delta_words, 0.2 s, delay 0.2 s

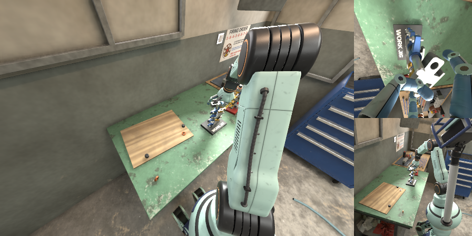R 282 505 581, 2 98 21, -15 -20 97, 104, tips 0 28 100, 66 38 146, -66 39 146. Base. Head -37 47. Camera 709, 0 73 69, 100 0 0

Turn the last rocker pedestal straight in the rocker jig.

R right 0 tipaway 0 close 11t500499497i492496501m507496501 B500500500
